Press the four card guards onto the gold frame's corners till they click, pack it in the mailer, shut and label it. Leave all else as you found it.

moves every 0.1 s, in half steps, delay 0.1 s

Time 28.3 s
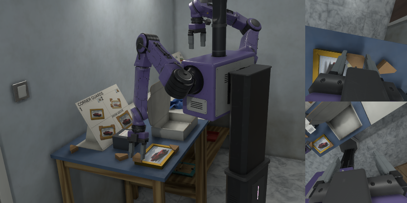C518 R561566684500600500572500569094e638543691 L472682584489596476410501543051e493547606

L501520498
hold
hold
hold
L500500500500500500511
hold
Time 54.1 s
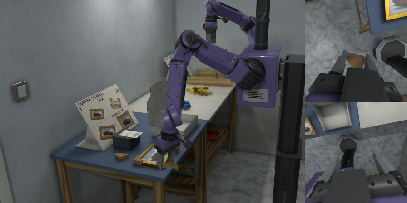C518 R587566706500600500544500590094e656544740 L503658528486597517576500565051e534544572

B500500467
L500500497 B500500476
R498498499 B500500486
R497498498 L501500496
hold
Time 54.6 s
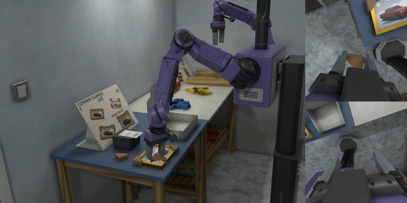C518 R597566712500600500554500584094e670544737 L494658544487597519583500556051e530544583

hold
hold
hold
hold
L498506530500494500500
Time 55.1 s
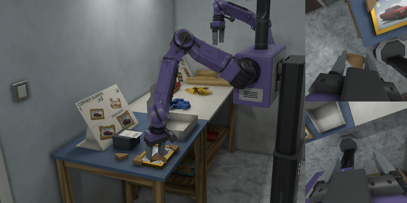C518 R596565711500600500554500584094e669543737 L494658543487597519583500556051e530544583

L494512563500490500500
L493520601500482500500
L491522625500478500500
L493526640500476500500
L492526645500476500500e542516599
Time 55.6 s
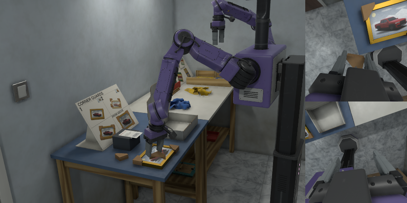C518 R596565711500600500554500584094e669543737 L493661557486597518577500563051e533545594

L490526643500476500500e547520596
L490528643500476500500e548520587
L490528643500476500500e541508559
L492528645500476500500e528494530
L492526645502474501500e517490510
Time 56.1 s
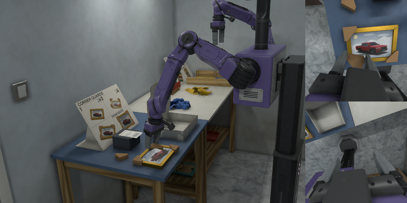C518 R596565711500600500554500584094e669543737 L490667589483598514565500576051e542549614

L490524643502474501500e513498512
L488524639502474501500e516514526
L488522632502476501500e521528540
L491520612500480500500e521532540
L495516585500486500500e518530533
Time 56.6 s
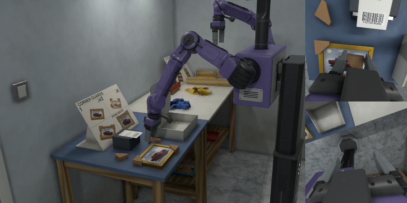C518 R596565711500600500554500584094e669543737 L488673619480597511549500587051e546550620

L497508549
L499504522503496500500
hold
hold
hold
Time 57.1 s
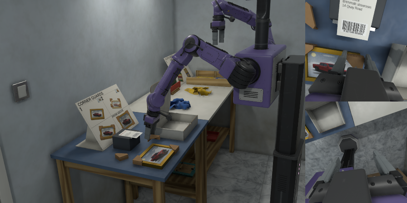C518 R597565712500600500554500584094e669543737 L487675631480597510543500590051e549554624

L501520498e484508491
L501538498e470518483
L501546498e467524484
L501540498e477522488
L500532500e483520493
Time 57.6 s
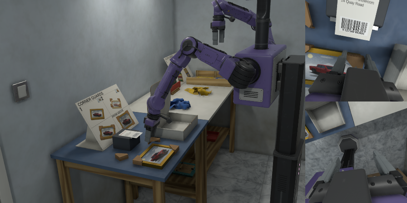C518 R597565712500600500554500584094e669543737 L487680630480597510543500590051e545557622

L501528498
L500518500
L500510500
hold
hold
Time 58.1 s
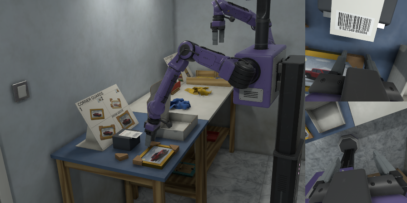C518 R597565712500600500554500584094e669543737 L487685630480597510543500590051e542560621

hold
L500500500500500500511
hold
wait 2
L501498498
L501488498
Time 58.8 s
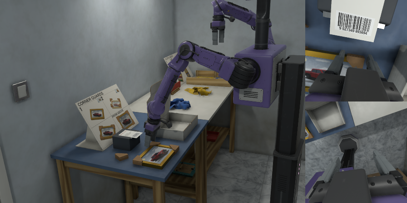C518 R596565711500600500554500584094e669543737 L487685630480597510543500590062e542560621

L503478500498500499500
L510482500494500488500e520500520
L522492501488502476460e523514526
L527502500483500468460
L527502497482500470460
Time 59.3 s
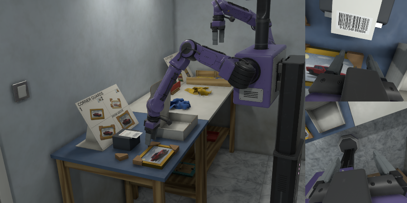C518 R597565711500600500554500584094e669543737 L489683630485599507544500590061e545560623

L518502496488500479490
hold
hold
L500500500500500500480
hold
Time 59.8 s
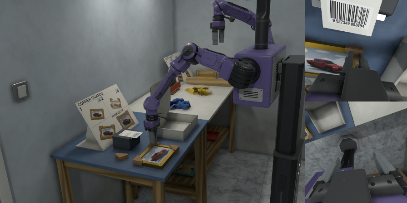C518 R596565712500600500554500584094e669543737 L492683630500600500544500590020e547564627

hold
L500506500
L500512500
L500516500
L500518500
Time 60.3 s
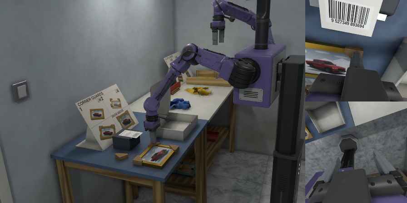C518 R597565712500600500554500584094e669543737 L492684630500600500544500590000e547565627

L500520500
L501524498
L501526498
L500524500
hold
hold
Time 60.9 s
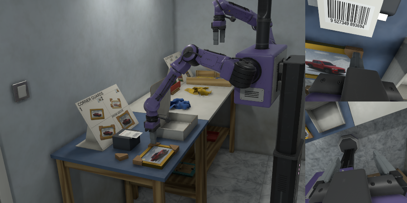C518 R598565711500600500554500584094e670543737 L492685630499600500544501590000e546567627

L500492500
L501462491501502498500e509460494
L504446454500512500500e498434476
L502444408500524500540
L479460382500534500540
L439474382500540500540
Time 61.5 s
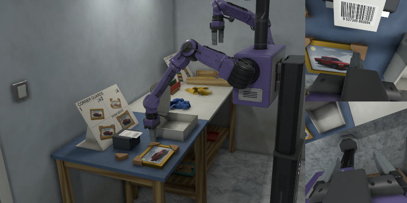C518 R596566712500600500554500584094e669543737 L492678624500600500549501587000e546558624

L395486407500542500539e439524444
L366492433500542500500e446564466
L354494456498540499500e452598480
L359492470500538500500e456612478
L382492479499532502500e462600470
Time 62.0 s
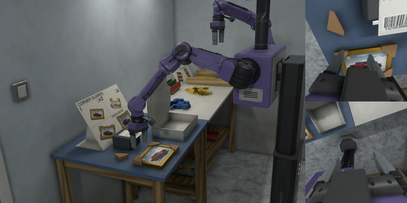C518 R596565711500600500554500584094e669543737 L472674604500600500573500568066e534564613

L411494487500526503500e469582468
L447498494e481552479
L476500500e494524491
L493500503
L500500503500500500500
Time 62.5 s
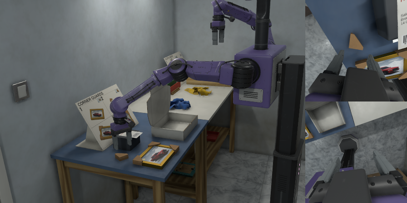C518 R596565711500600500554500584094e669543737 L454673600500600500584500555066e528580607

hold
hold
hold
hold
hold
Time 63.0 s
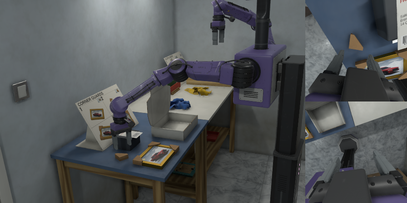C518 R596565711500600500554500584094e669543737 L454673601500600500584500555066e528580607

L500500503
hold
L499500502
hold
hold
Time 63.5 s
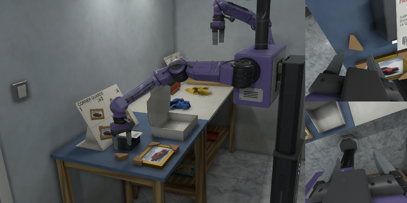C518 R596565711500600500554500584094e669543737 L454673601500600500584500555066e528580607

hold
L500524500
L500546500500498500500
L500562500
L498558499
L498548499
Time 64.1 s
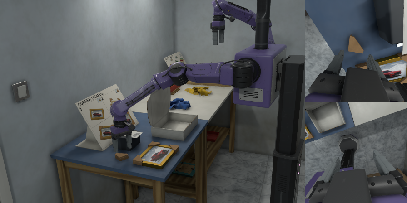C518 R597565712500600500554500584094e669543737 L454679601500600500583500555066e527585605

L500538500
L502524501
hold
hold
L500500500500498500497
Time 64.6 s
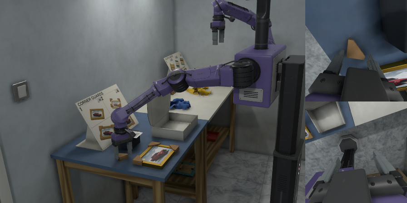C518 R597565711500600500554500584094e669543737 L453687601500600500583500556066e527592603

hold
hold
L500498500500500500497
hold
L500498500500500500497
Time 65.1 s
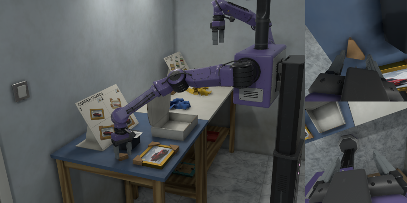C518 R596565711500600500554500584094e669543737 L453687601500600500583500556060e527592603

L500500500
L500500500500500500497
hold
L500500500500500500497
hold
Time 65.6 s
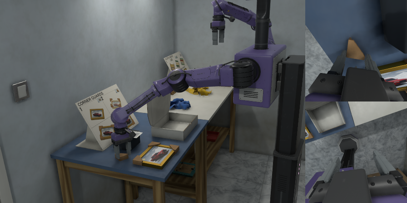C518 R596565711500600500554500584094e669543737 L453687601500600500583500556054e527592603

L500500500500500500497
hold
L501500498500500500497
L500500500500500500497
L500500500
L500500500500500500497
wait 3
L504470498
L513444492500496500500
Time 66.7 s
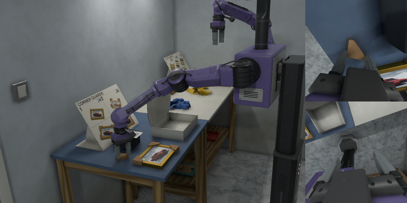C518 R597565711500600500554500584094e669543737 L453687601500600500583500556051e527592603

Re500500500 L548432475502486501500e523400551
L588446457500474500500e535388555
L619464441500466500500
L631480434498462499500
L635492430498460499500
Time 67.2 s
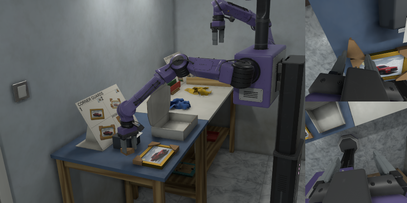C518 R597565712500600500554500584094e669543737 L465676595499600501575500566051e532573612

L633500428500460497500
L629502430500462497500e522444504
L624502434500464497500e515450496
L605500447500470497500e510460493
L581500460498476499500e506474492
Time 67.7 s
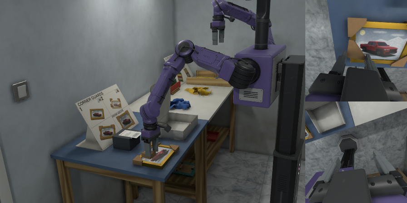C518 R596565712500600500554500584094e669543737 L493675581499600500553500585051e538559616

L546500477498486499500e504486495
L521502488e500494497
L505502496e498502499
Le498502499
hold
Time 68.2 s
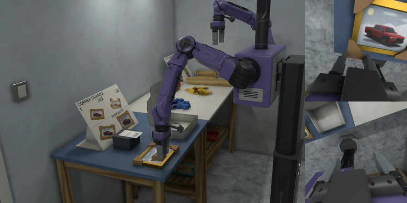C518 R597565712500600500554500584094e669543737 L504675575500600500544501590051e539555615

L500502500
L500520500
L497538500
L497546500
L497540500
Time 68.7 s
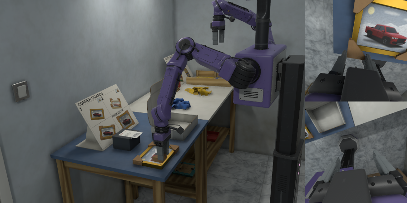C518 R597565712500600500554500584094e669543737 L504678575500600499544500590051e538557614

L500532500
L500526500
L502518501
L500510500
hold
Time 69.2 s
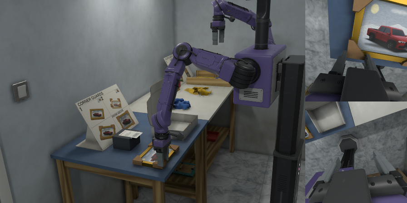C518 R597565711500600500554500584094e669543737 L504685575500600499544500590051e535562613

hold
L500502500500500500511
hold
hold
hold
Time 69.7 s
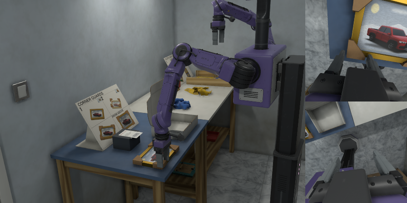C518 R597565711500600500554500584094e669543737 L504686575500600500544500590062e535563613

L500496500
L500486500
L497478500500500500460
L487482498500500500460
L478490496500500500460
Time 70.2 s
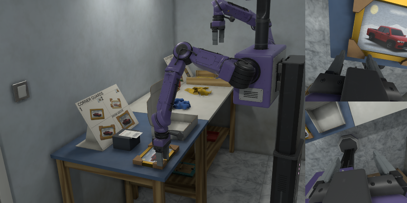C518 R596565711500600500554500584094e669543737 L503684575500600500544501590045e536561614

L478498496500500500490
hold
hold
L500500500500500500480
hold
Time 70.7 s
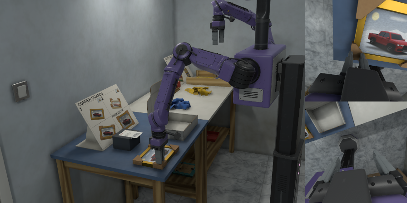C518 R596565711500600500554500584094e669543737 L500683575500600500544500590006e535562613

L500502500
L500508500
L500518500
L500524500
L500524500
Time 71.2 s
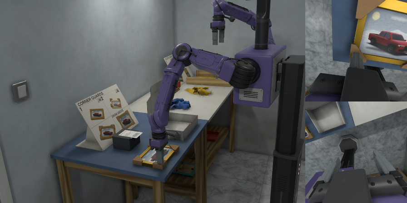C518 R597565711500600500554500584094e669543737 L500685575500600500544500590000e535563613

L500522500
hold
L500522500501500498500
hold
hold
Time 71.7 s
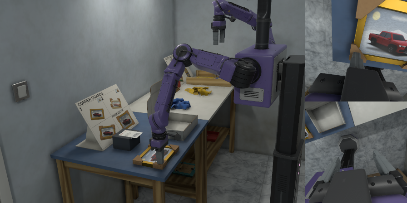C518 R597565712500600500554500584094e669543737 L500685575499600500544501590000e534564613

L500500500
L500478500
L500448500
L500424500500500500532
L502424501
L503442500e520460502
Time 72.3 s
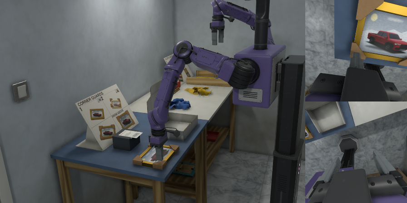C518 R596565711500600500554500584094e669543737 L500678575500600500544500590002e537559614

L501468498
L498488499
L498498499
hold
hold
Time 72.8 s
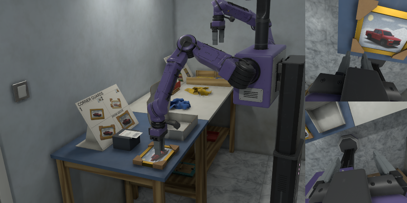C518 R596565711500600500554500584094e669543737 L500671575500600500544500590032e540553615

hold
hold
hold
hold
hold
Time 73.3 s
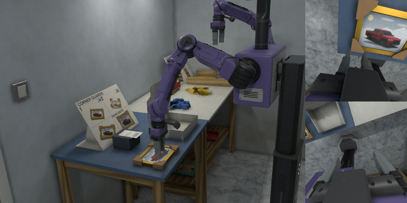C518 R597565711500600500554500584094e669543737 L500670575500600500544500590032e540553615

hold
L501500498
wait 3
L497502500502504501500
L495504504502510504500
L490508507504518508500
